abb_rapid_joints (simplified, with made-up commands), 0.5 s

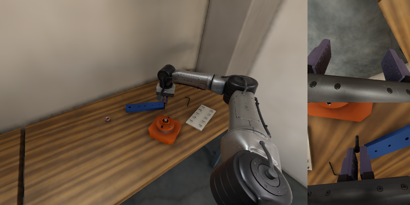R joints 105 104 -109 88 -94 84 -110, 288 -724 986, 0 -1 -100, 100 8 0, 8. L joints 101 27 -86 97 101 -98 71, 517 82 1158, 0 0 -100, 0 -100 0, 94. Torso joints 358. Base. Head -75 40. Camera 182 -82 1517, 20 -74 -65, -97 -26 0
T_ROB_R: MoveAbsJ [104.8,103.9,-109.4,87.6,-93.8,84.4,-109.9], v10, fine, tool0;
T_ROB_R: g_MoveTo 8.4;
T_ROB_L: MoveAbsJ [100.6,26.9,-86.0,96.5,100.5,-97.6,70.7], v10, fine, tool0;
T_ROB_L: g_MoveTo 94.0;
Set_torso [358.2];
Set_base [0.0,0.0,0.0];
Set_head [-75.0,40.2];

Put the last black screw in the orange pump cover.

T_ROB_R: MoveAbsJ [104.5,111.4,-106.8,104.0,-96.1,88.1,-122.7], v150, fine, tool0;
T_ROB_R: g_MoveTo 0.3;
T_ROB_L: MoveAbsJ [100.6,26.8,-86.0,96.5,100.5,-97.6,70.7], v10, fine, tool0;
